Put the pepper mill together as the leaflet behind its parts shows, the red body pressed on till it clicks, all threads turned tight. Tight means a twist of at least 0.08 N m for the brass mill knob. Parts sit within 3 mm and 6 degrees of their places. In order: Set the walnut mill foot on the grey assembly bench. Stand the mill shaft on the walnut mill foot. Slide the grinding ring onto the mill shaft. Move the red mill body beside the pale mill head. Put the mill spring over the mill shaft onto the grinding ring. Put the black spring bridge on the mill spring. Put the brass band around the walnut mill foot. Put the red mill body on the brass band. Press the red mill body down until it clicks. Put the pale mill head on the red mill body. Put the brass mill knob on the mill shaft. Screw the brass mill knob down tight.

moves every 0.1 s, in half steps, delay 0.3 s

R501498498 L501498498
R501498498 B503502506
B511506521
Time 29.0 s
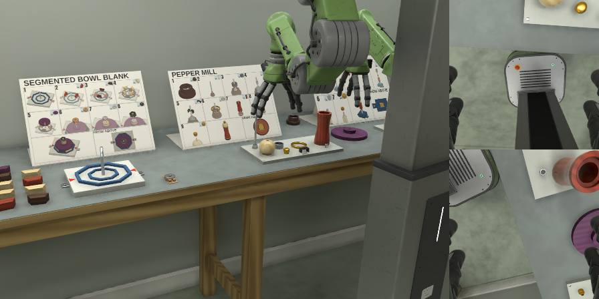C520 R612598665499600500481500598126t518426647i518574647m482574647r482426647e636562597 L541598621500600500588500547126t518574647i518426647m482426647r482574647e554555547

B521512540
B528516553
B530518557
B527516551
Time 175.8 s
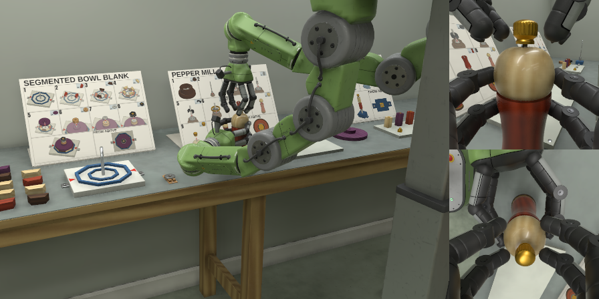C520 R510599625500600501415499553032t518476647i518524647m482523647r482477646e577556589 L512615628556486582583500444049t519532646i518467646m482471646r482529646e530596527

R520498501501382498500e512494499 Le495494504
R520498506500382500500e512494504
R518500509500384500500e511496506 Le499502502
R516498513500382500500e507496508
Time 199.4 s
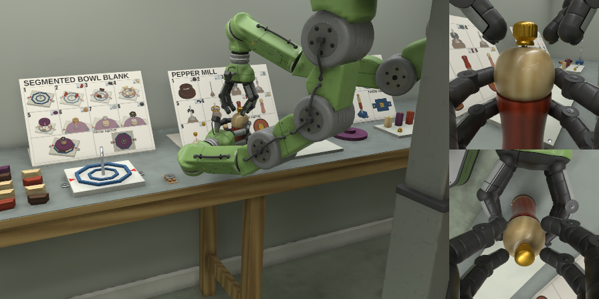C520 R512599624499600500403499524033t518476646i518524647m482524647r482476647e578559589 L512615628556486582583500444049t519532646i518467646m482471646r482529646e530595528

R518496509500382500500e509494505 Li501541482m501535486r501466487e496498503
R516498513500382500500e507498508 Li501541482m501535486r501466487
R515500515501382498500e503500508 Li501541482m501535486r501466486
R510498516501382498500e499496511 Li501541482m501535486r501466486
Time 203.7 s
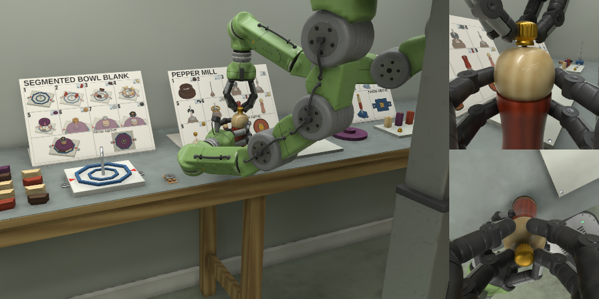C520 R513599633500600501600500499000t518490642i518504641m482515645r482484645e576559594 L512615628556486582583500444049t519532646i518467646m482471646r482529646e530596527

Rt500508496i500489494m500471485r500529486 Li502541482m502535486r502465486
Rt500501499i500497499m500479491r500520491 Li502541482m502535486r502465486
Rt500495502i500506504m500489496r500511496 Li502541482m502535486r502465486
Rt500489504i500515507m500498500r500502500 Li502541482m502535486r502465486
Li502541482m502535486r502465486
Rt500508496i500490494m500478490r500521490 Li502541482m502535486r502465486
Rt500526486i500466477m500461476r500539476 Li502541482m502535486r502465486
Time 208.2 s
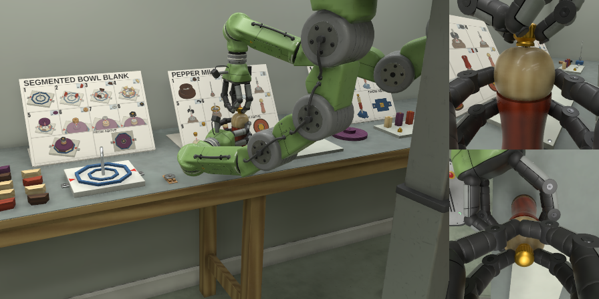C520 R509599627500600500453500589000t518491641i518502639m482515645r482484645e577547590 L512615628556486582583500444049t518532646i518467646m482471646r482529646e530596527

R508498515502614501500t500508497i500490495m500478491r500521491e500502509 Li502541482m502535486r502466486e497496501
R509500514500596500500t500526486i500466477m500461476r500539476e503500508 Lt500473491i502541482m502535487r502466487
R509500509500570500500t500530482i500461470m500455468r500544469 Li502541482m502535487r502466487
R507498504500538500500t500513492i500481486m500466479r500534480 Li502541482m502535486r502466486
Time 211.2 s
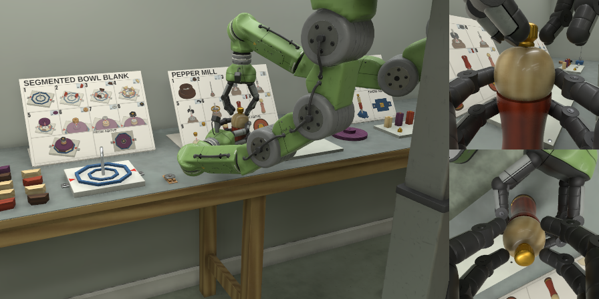C520 R513599624499600501400499493033t518475646i518524646m482524646r482476647e579558589 L512615628556486582583500444049t518532646i518467646m482471646r482529646e529595528

R517500511499382497500e505498507 Le500504500
R513498514501382498500e504494509
R508498515500382500500e500496509
R505498516500380500500e499496511
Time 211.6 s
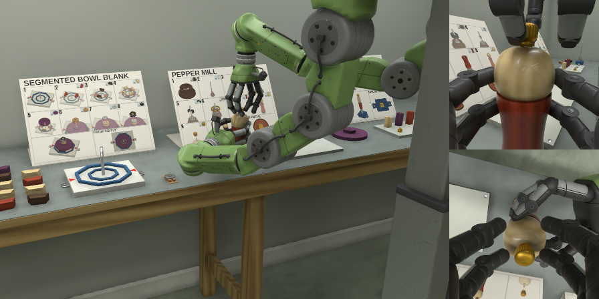C520 R516599626500600500439500421033t518475646i518524646m482524646r482476647e581558589 L512615628556486582583500444049t518532646i518467646m482471646r482529646e530595528

R502500517500382500500
R500498518500382500500
R496498516502382501500
R491498513502382501500
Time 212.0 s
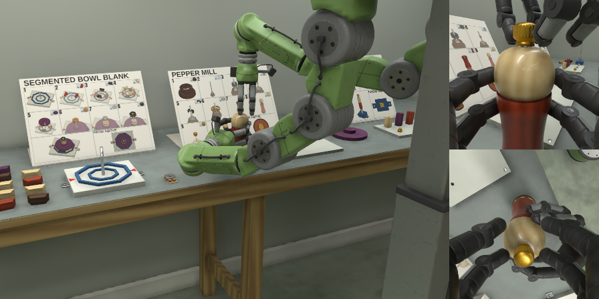C520 R517599629500600500508500400033t518475646i518524646m482524646r482476647e581558590 L512615628556486582583500444049t518532646i518467646m482471646r482529646e530595527

R488498510502382501500
R487498507500386500500
R489498503500406500500
R493498501502430501500t500501500i500498500m500498500r500503500
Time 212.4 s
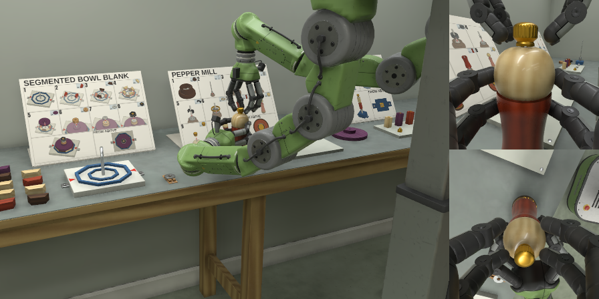C520 R515599632500600500580500440033t518475646i518524646m482524646r482476647e579559593 L512615628556486582583500444049t518532646i518467646m482471646r482529646e530595527

R498500499502462501500t500507500i500492500m500492500r500508500
Rt500511500i500490500m500490500r500510500
Ri500495500m500496500r500505500
R503498499t500504501i500495500m500501500r500500499
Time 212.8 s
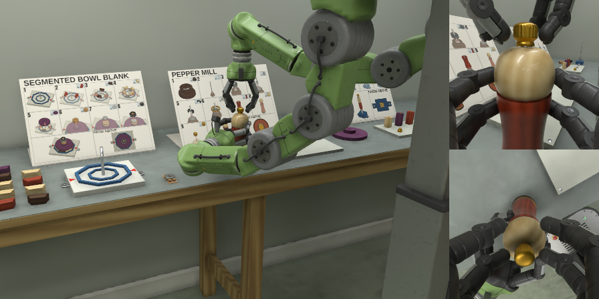C520 R513599633500600501600500499028t518478646i518522647m482521646r482479647e576560594 L512615628556486582583500444049t518532646i518467646m482471646r482529646e530595527

Rt500500499i500496498m500495498r500506497
Rt500507496i500486494m500484494r500517493
Rt500514493i500478489m500474489r500526489
Rt500519490i500472484m500465481r500535481
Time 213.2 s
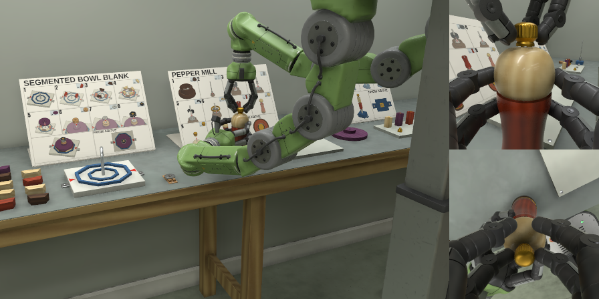C520 R513599633500600501600500499013t518486647i518515647m482518647r482482647e576560594 L512615628556486582583500444049t518532646i518467646m482471646r482529646e530595527

Rt500513493i500481489m500468483r500532483
Rt500506497i500492496m500477490r500523490
Rt500498500i500502500m500486495r500514495
Rt500492502i500511504m500496499r500504499
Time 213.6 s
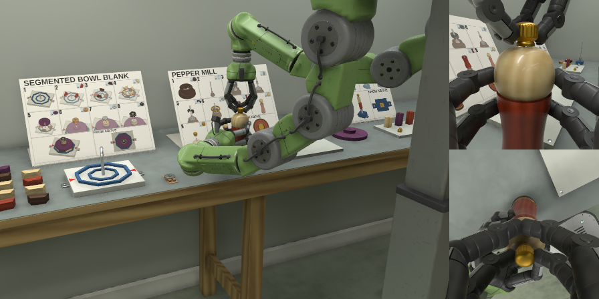C520 R513599633500600501600500499000t518492643i518503641m482516646r482485646e576560594 L512615628556486582583500444049t518532646i518467646m482471646r482529646e530595527

hold
Rt500499500i500502501m500490496r500510496
Rt500513494i500483491m500475488r500525488
Rt500524487i500467478m500460475r500540475
Rt500525485i500466475m500454468r500546468
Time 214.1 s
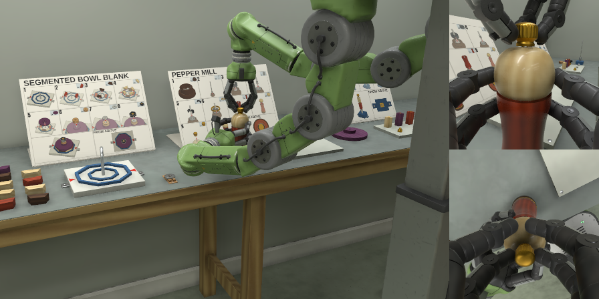C520 R513599633500600501600500499010t518485645i518512645m482517647r482483646e576560594 L512615628556486582583500444049t518532646i518467646m482471646r482529646e530595527

Rt500517490i500476484m500460475r500540475
Rt500510494i500485491m500468483r500532483
Rt500504498i500494497m500476490r500523490
Rt500497501i500503502m500486495r500514495
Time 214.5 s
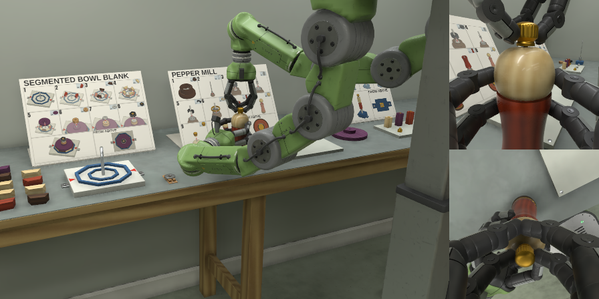C520 R513599633500600501600500499000t518492642i518503640m482516646r482485646e576560594 L512615628556486582583500444049t518532646i518467646m482471646r482529646e530595527

Rt500490503i500512505m500496499r500504499
Rt500491503
Rt500499501i500502501m500488496r500511496
Rt500516493i500479489m500471486r500529486
Rt500528484i500463474m500456471r500544471
Rt500526483i500466473m500453465r500547465
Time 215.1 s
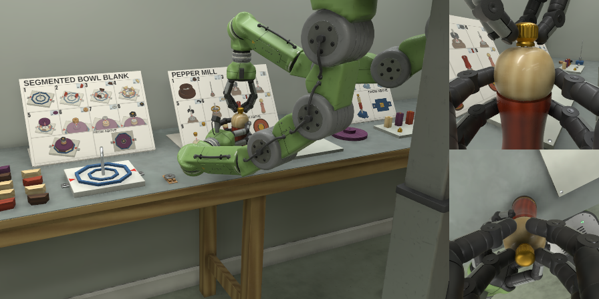C520 R513599633500600501600500499013t518483645i518513645m482517647r482484647e576560594 L512615628556486582583500444049t518532646i518467646m482471646r482529646e530595527

Rt500517489i500477484m500459473r500541473
Rt500511494i500485491m500466481r500533481
Rt500504498i500494497m500475488r500525488
Rt500497501i500503502m500484494r500516494
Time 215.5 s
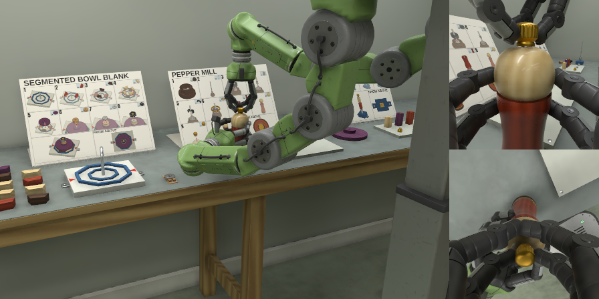C520 R513599633500600501600500499000t518492641i518502640m482516646r482485646e576560594 L512615628556486582583500444049t518532646i518467646m482471646r482529646e530595527

Rt500491503i500512505m500494498r500506498
Rt500490503i500513505m500496498r500504498
Rt500499501i500502501m500488496r500512496
Rt500517492i500478488m500469484r500530484
Rt500530483i500462473m500455469r500545469
Rt500526483i500466473m500452464r500548464
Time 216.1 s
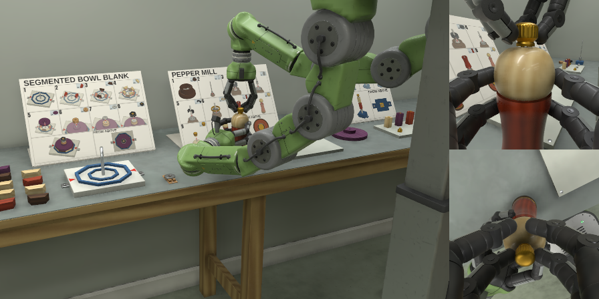C520 R513599633500600501600500499012t518484644i518512644m482517646r482484647e576560594 L512615628556486582583500444049t518532646i518467646m482471646r482529646e530595527

Rt500518489i500476483m500458472r500542472
Rt500511494i500484491m500465480r500535480
Rt500505497i500492496m500473487r500527487
Rt500498500i500501501m500482493r500518493
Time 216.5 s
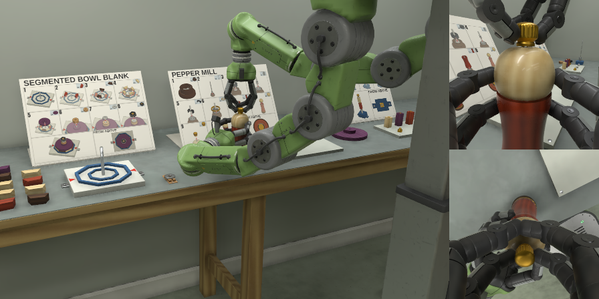C520 R513599633500600501600500499000t518492641i518503640m482516646r482485646e576560594 L512615628556486582583500444049t518532646i518467646m482471646r482529646e530595527

Rt500492503i500511505m500492498r500508498
Rt500490504i500514506m500496499r500504499
Rt500498501i500503501m500487495r500513495
Rt500517492i500478487m500468483r500532483
Rt500530482i500461471m500454467r500546467
Rt500526484i500466474m500452464r500548463
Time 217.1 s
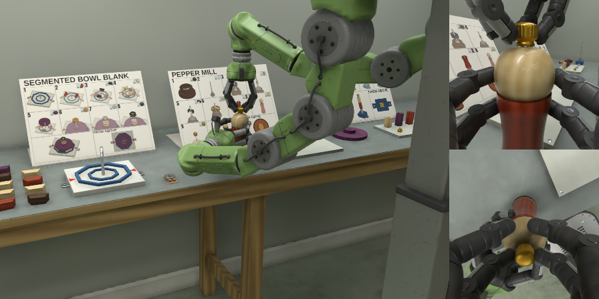C520 R513599633500600501600500499014t518483645i518513645m482517647r482484647e576560594 L512615628556486582583500444049t518532646i518467646m482471646r482529646e530595527

Rt500518489i500477484m500458471r500542471
Rt500511494i500485492m500465480r500535480
R504498500499504502500t500505497i500493497m500473487r500527487
R507498499499522502500t500498500i500501501m500482492r500518492
R510498498500548500500t500492503i500511505m500492497r500508497
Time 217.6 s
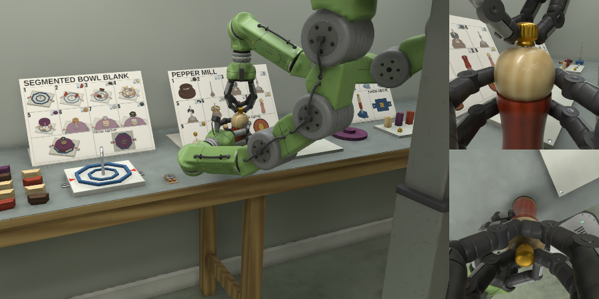C520 R513599633500600501600500499000t518492641i518502639m482516646r482485646e576560594 L512615628556486582583500444049t518532646i518467646m482471646r482529646e530595527

R514498494500580500500t500490504i500514506m500496499r500504499
R518498491500604500500t500499501i500503501m500487495r500513495
R519500490498616499500t500517492i500478487m500468483r500532483
R515500488498618499500t500531482i500461471m500453467r500547466
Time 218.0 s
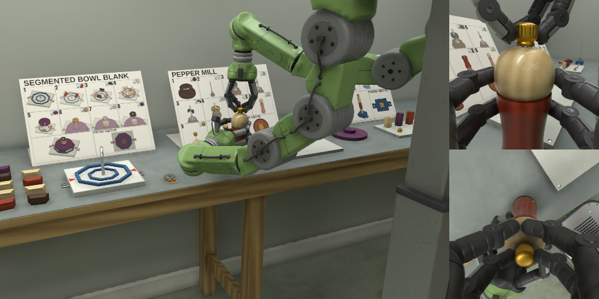C520 R514599633500600501594501467010t518485644i518511644m482517646r482484647e577560594 L512615628556486582583500444049t518532646i518467646m482471646r482529646e530595527

R513498484500618500500t500525483i500467474m500452464r500548463
R509498482500618500500t500517489i500477484m500458472r500543471
R505498482499618502500t500511493i500485491m500465480r500536479
R500498482499618502500t500504497i500493497m500473487r500528486
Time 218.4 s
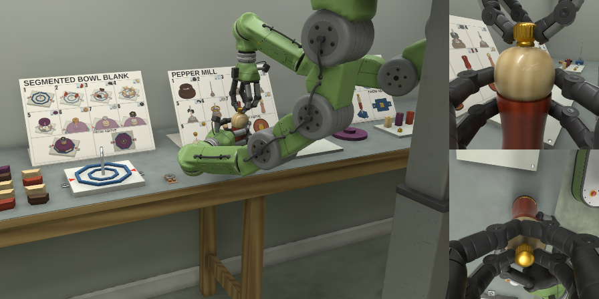C520 R517599630500600500539500408000t518493641i518502638m482515646r482485646e581557591 L512615628556486582583500444049t518532646i518467646m482471646r482529646e530595527

R498498483498618499500t500498501i500502502m500482493r500519493
R495498484498618499500t500492503i500511505m500492497r500509497e497478494
R491498486500618500500t500490504i500515507m500496499r500505499
R489500487500618500500t500499501i500503502m500487495r500513495e493484496
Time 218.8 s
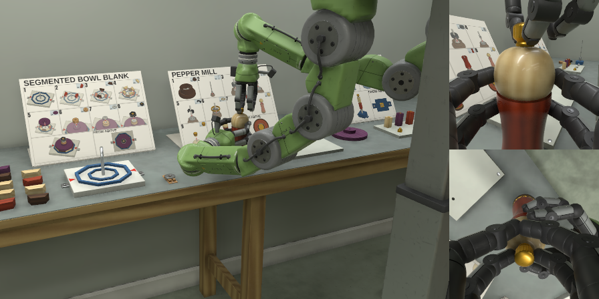C520 R517599627499600501467500406000t518491641i518502639m482515646r482484646e582555589 L512615628556486582583500444049t518532646i518467646m482471646r482529646e530595527

R487498491499618502500t500517492i500478487m500468483r500532482e488486501
R485500494499618502500t500531482i500460470m500453467r500547466e487494504
R485498499499618502500t500525483i500466473m500452464r500548463e485494503
R485498503500618500500t500517489i500477484m500458472r500542471e484492505
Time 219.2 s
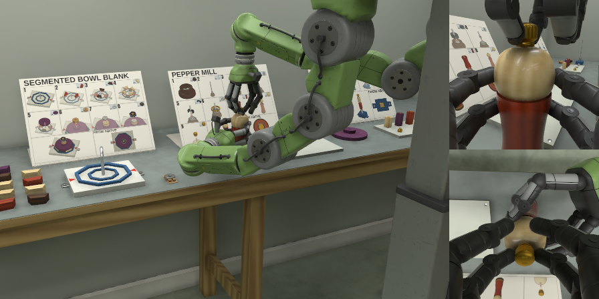C520 R514599624500600500404500472000t518490642i518506641m482516646r482484646e581550588 L512615628556486582583500444049t518532646i518467646m482471646r482529646e530595527

R487498507500618500500t500511494i500485492m500465480r500535480e485490508
R488498510500618500500t500504498i500493497m500473487r500527487e486496511 Le499500502
R491498513501618503500t500498500i500502501m500482492r500518492e488496510
R494498515501618503500t500492503i500511505m500492497r500508497e491492509
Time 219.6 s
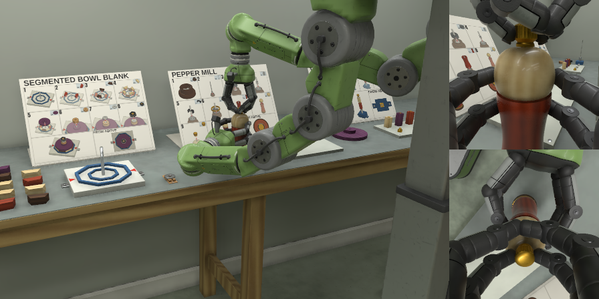C520 R511599625500600500410500544000t518493641i518502639m482515646r482485646e579548588 L512615628556486582583500444049t518532646i518467646m482471646r482529646e530596527

R498498517501618503500t500490504i500514506m500496499r500504499e494492512
R500498518500620500500t500498501i500503501m500487495r500513495e494498512 Le499500502
R504498518500618500500t500517492i500477487m500468483r500533483e496498512
R508498515500614500500t500531481i500460470m500453466r500547466e503494508
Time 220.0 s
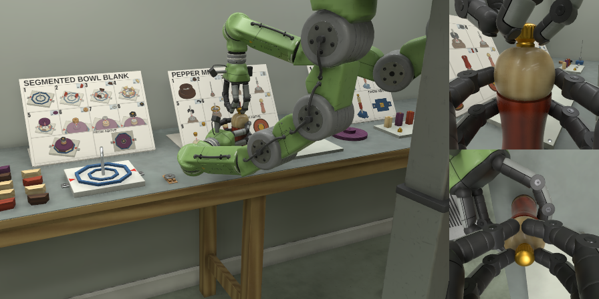C520 R508599627500600500473500596006t518487643i518508642m482517646r482484646e576547590 L512615628556486582583500444049t518532646i518467646m482471646r482529646e530595527

R510498512502594501500t500526484i500467474m500452464r500548463e503500506
R509498509502570501500t500520488i500474481m500455468r500545468e503502504
R507498504500538500500t500511494i500485491m500465479r500535479e501500503
R504498500500514500500t500493501i500507503m500488494r500512494e499498502
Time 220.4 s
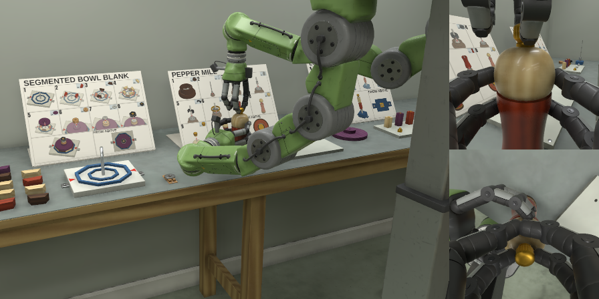C520 R509599631500600500558500582000t518493641i518502638m482515646r482485646e576546593 L512615628556486582583500444049t518532646i518467646m482471646r482529646e530595527

Rt500480505i500525508m500506500r500493500
R503498499t500480505i500526508m500509501r500491501
Rt500488503i500519505m500509501r500490501
Rt500497501i500506501m500505501r500494501
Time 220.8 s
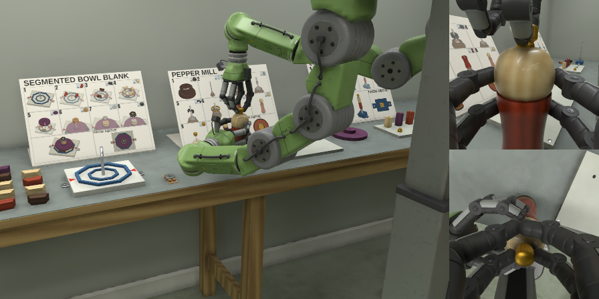C520 R510599632500600500571500570009t518484643i518509642m482517646r482483646e576546593 L512615628556486582583500444049t518532646i518467646m482471646r482529646e530595527

Rt500501500m500501500r500499500
Ri500499500
Rt500502500
Ri500498500
R503498499500496500500
R502498496500476500500
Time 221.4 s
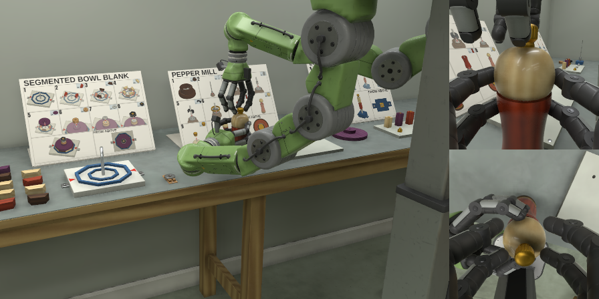C520 R510599632500600500571500571037t518474646i518526647m482524647r482476647e576546593 L512615628556486582583500444049t518532646i518467646m482471646r482529646e530595527

R499498493500456500500
R497500492500444500500t500501501
R497500492500446500500i500497500m500497500r500503500
R501498494500464500500t500507500i500491500m500492500r500508500
Rt500511500i500489500m500489500r500510500
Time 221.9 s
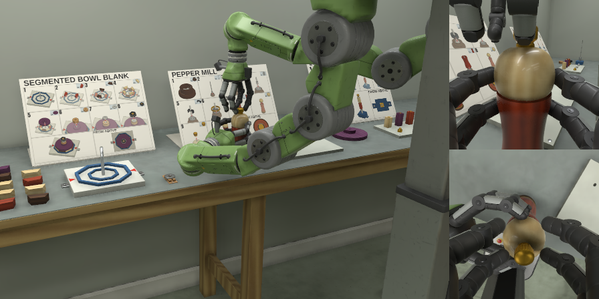C520 R509599631500600500555500584034t518475646i518525647m482524647r482476647e576547592 L512615628556486582583500444049t518532646i518467646m482471646r482529646e530595527

Rt500510497i500487496m500487496r500513496
Rt500521490i500470484m500470484r500530484
Rt500529482i500460472m500457470r500543470
Rt500521488i500472481m500459473r500541473
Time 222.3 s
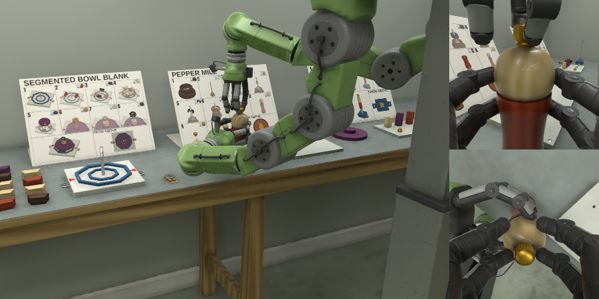C520 R509599630500600501536499593016t518484647i518516647m482518647r482483647e575547592 L512615628556486582583500444049t518532646i518467646m482471646r482529646e530595527

Rt500513493i500483490m500466481r500533481
Rt500506496i500491495m500475488r500525488
Rt500500499i500501500m500484493r500516493
Rt500493502i500510504m500493498r500506498
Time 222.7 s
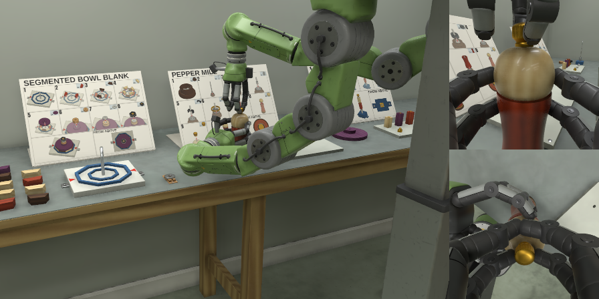C520 R509599630500600500536499593000t518493642i518503640m482515645r482485645e575548592 L512615628556486582583500444049t518532646i518467646m482471646r482529646e530595527

Rt500491503i500514505m500498499r500502499
Rt500498501i500503502m500489497r500510497
Rt500515493i500479489m500470485r500529485
Rt500529483i500462473m500456470r500544470
Rt500525483i500467473m500454465r500546465
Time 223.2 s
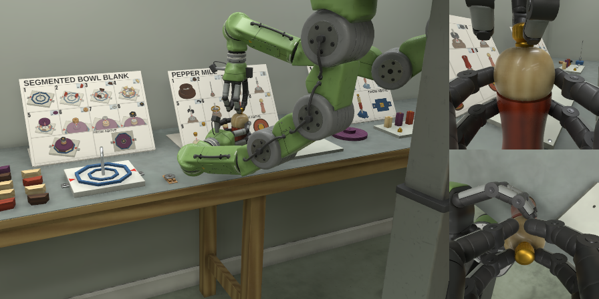C520 R509599630500600501536499593012t518485644i518513644m482517646r482483646e575548592 L512615628556486582583500444049t518532646i518467646m482471646r482529646e530595527

Rt500517489i500477483m500460473r500540473
Rt500511494i500485491m500467481r500532482
Rt500504497i500493496m500475488r500524488
Rt500497501i500502501m500484494r500515494
Rt500491503i500511505m500494498r500506498
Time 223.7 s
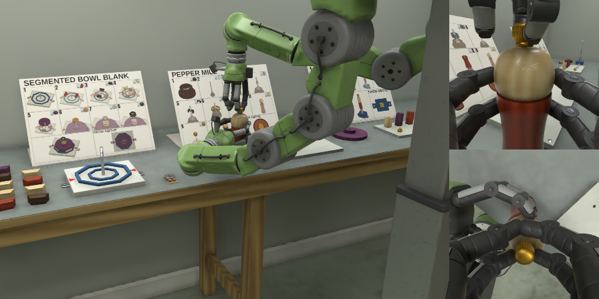C520 R509599630500600500536499593000t518492641i518503639m482515645r482485645e575548592 L512615628556486582583500444049t518532646i518467646m482471646r482529646e530595527

Rt500489504i500515506m500498499r500502500
Rt500498501i500503502m500489496r500511496
Rt500517492i500478488m500469484r500531484
Rt500531482i500460471m500454468r500545468
Rt500526483i500467473m500453465r500546465
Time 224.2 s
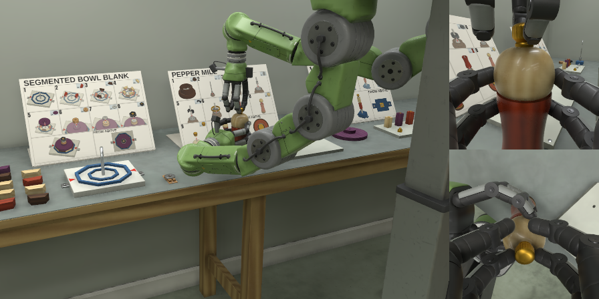C520 R509599630500600501536499593015t518483645i518514644m482517646r482484646e575548592 L512615628556486582583500444049t518532646i518467646m482471646r482529646e530595527

Rt500516490i500478484m500460473r500540473
Rt500510494i500486492m500467481r500532481
Rt500503498i500494497m500475488r500524488
Rt500497501i500503502m500484493r500515494
Rt500491503i500512505m500494498r500506498
Rt500489504i500516506m500498499r500502499
Rt500498501i500503502m500489496r500511496
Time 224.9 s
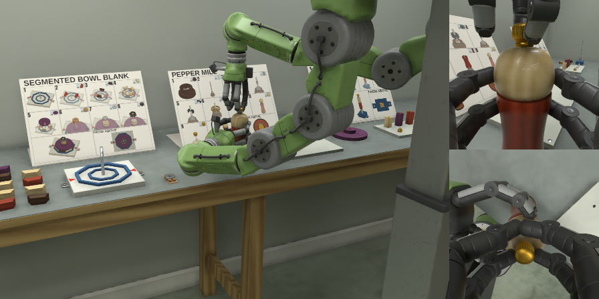C520 R509599630500600500536499593000t518491641i518503639m482515646r482485645e575548592 L512615628555486582583500444049t518532646i518467646m482471646r482529646e530595527

Rt500517492i500477488m500469484r500531484
Rt500531482i500460471m500454468r500545468
Rt500525484i500466474m500454465r500546466
Rt500516491i500478485m500460473r500540474
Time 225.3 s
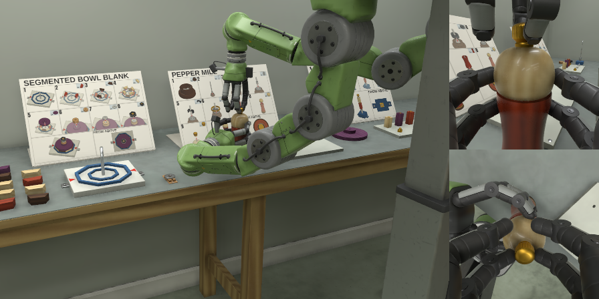C520 R509599630500600500536499593012t518485644i518512644m482516646r482485646e575548592 L512615628556486582583500444049t518532646i518467646m482471646r482529646e530595527

Rt500510495i500486492m500467481r500532481
Rt500503498i500494497m500475488r500524488
Rt500497501i500503501m500484493r500515493
Rt500490504i500512505m500494498r500506498
Rt500489504i500516506m500498499r500502499
Rt500498501i500504502m500489496r500511496
